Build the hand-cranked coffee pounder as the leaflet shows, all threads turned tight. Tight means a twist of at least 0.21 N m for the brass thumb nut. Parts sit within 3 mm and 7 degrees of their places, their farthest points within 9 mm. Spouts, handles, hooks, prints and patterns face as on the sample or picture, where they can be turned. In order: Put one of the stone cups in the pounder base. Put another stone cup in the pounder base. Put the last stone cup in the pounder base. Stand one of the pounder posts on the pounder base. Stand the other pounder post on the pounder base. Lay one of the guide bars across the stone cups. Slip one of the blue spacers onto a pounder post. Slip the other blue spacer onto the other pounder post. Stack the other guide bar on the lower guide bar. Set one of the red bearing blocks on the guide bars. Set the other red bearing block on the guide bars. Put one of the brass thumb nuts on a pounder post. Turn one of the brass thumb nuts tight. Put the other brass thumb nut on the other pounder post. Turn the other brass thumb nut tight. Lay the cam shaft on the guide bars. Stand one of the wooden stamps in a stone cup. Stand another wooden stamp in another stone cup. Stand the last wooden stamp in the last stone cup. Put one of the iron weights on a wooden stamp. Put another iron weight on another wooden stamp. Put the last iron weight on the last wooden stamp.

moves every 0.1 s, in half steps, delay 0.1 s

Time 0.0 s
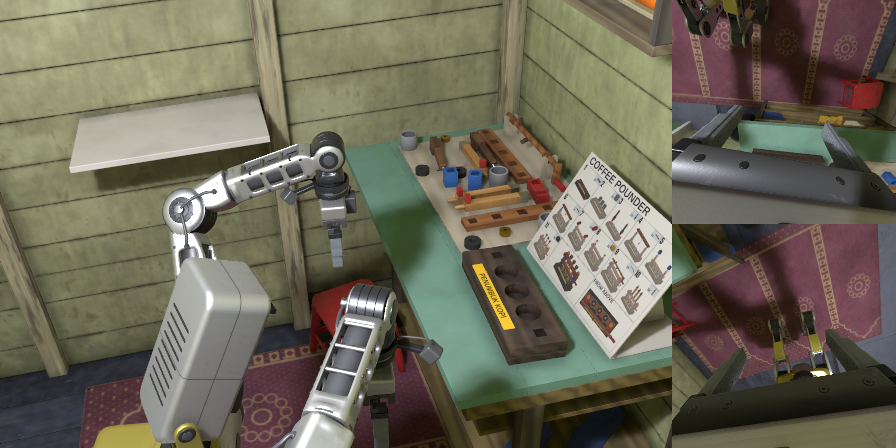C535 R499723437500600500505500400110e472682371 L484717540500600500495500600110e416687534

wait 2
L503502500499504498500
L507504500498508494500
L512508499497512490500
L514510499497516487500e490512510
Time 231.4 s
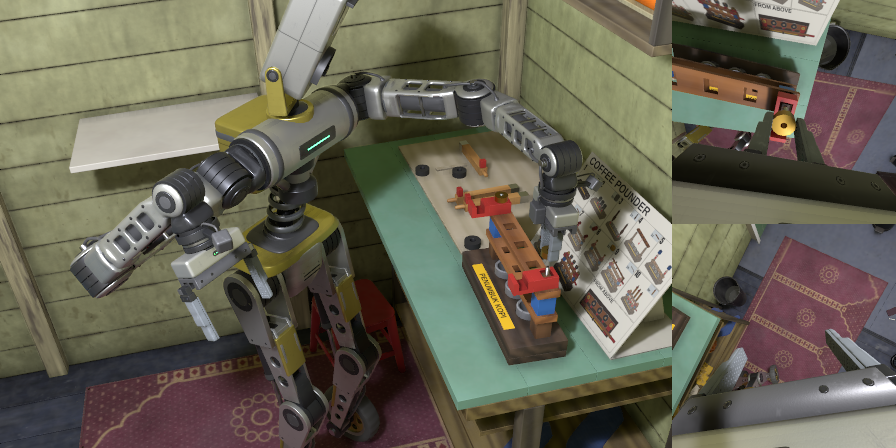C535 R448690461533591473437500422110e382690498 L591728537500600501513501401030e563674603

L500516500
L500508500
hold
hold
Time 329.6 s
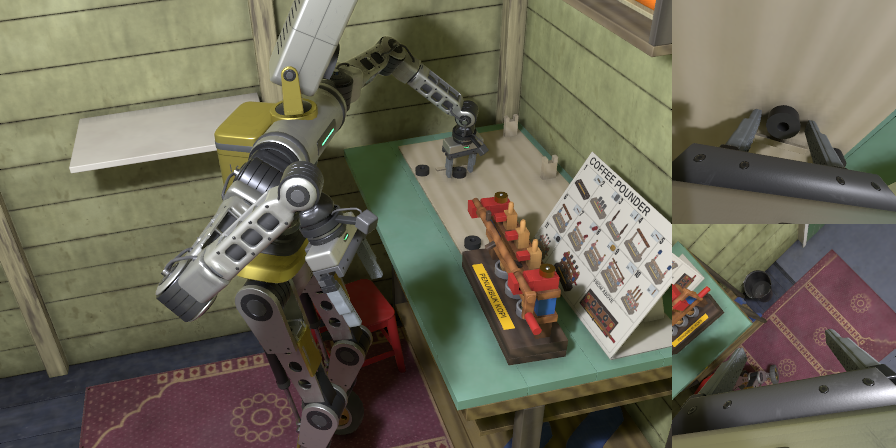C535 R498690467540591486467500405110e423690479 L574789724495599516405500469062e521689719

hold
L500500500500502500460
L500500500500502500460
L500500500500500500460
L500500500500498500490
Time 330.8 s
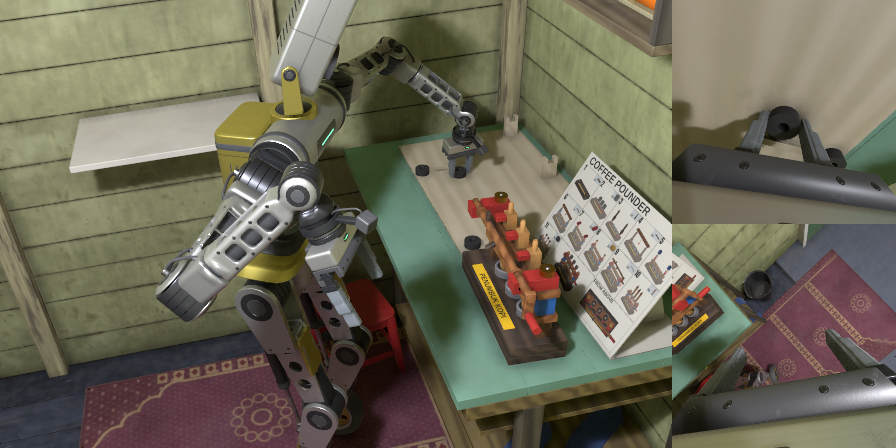C535 R498690467540591486467500405110e423690479 L574789724495599516405501469043e521689719

L504476495
L510460480500502500500
L521450461
L534446439500502500500
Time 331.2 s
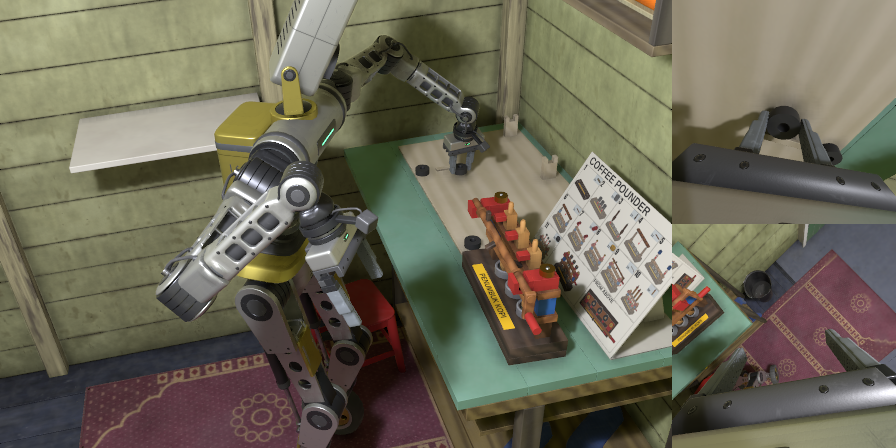C535 R498690467540591486467500405110e423690479 L575786723495599516405500469043e520688720

L543448419500504500500
L549448407e546488475
L549450404500504500500e554484468
L548452402500504500500
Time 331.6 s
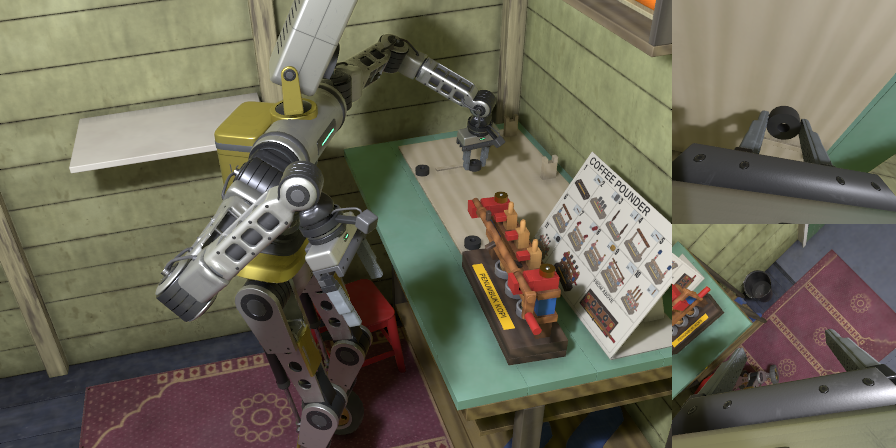C535 R498690467540591486467500405110e423690479 L584773705496599516404500471043e525686717

L543452401500504500500
L536450399500504500500
L526450396500504500500
L517448394500504500500
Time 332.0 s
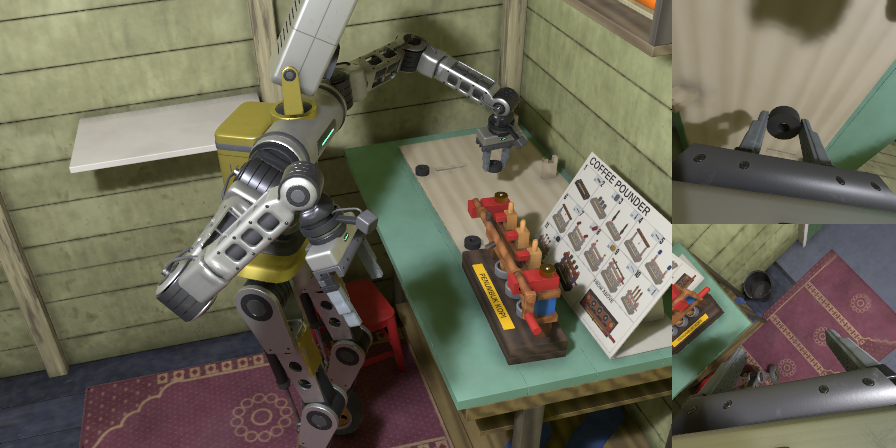C535 R498690467540591486467500405110e423690479 L593762683496599517403501475043e537684708

L511448393500504500500
L508448393500504500500e540476447
L508448393498504501500e541470438
L508448393498504501500
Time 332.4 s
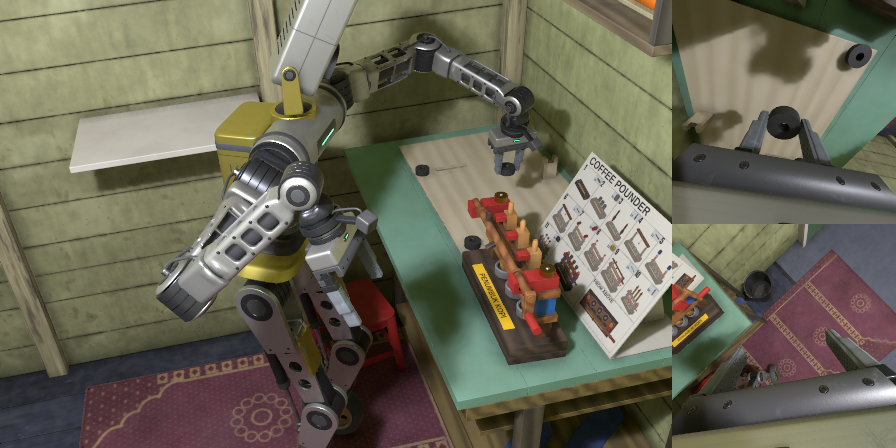C535 R498690467540591486467500405110e423690479 L596751660497599517403501478043e546679697

L505448392500504500500
L498450393500504500500
L491450393500504500500
L482450395500504500500
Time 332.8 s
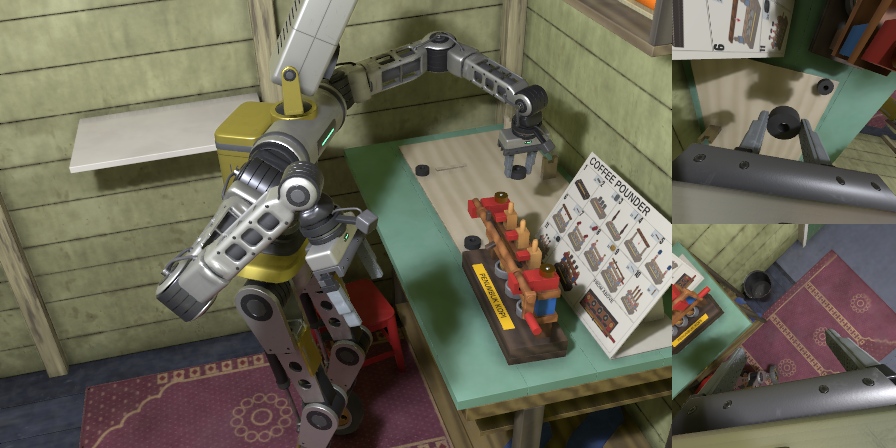C535 R498690467540591486467500405110e423690479 L597739636497599517402500481043e554674682

L473450397500504500500
L466452397499504498500
L463454400500504500500
L465456403500504500500
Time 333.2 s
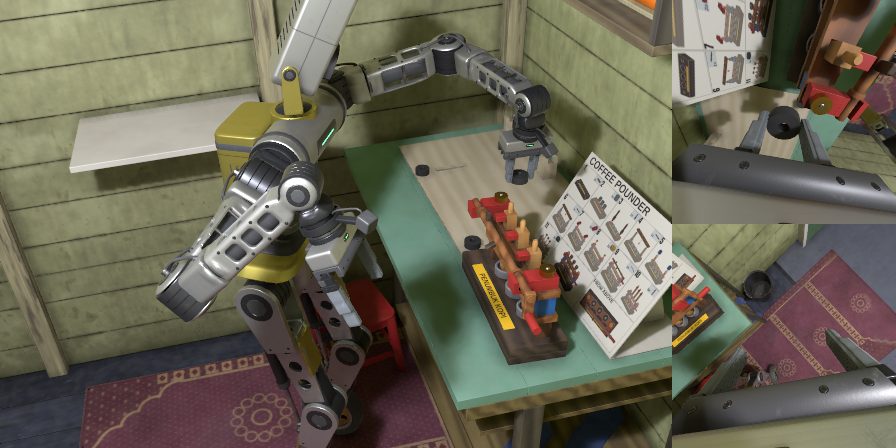C535 R498690467540591486467500405110e423690479 L591729613498599517401500484043e557670666

L469464410e498478428
L476482433500502500500e496486442
L483502455e498498461
L493518478
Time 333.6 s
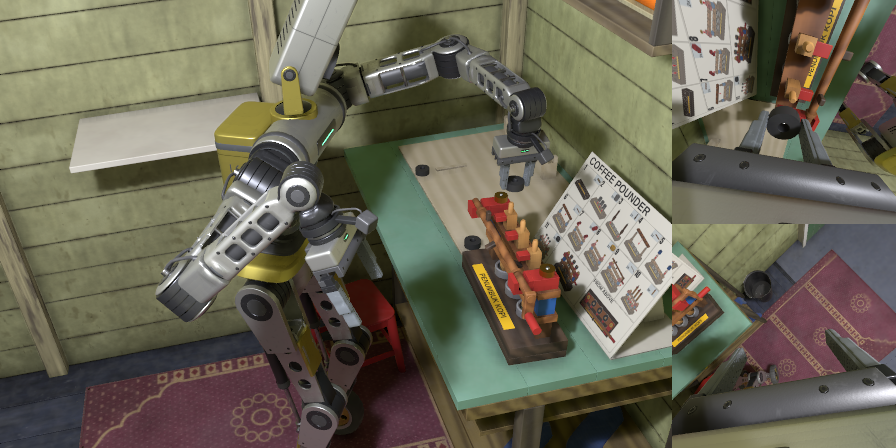C535 R497690467540591486467500405110e423690479 L584721594498598517401500486043e557666650

L498526491
L500524500
L500516500
L500506500500502500500
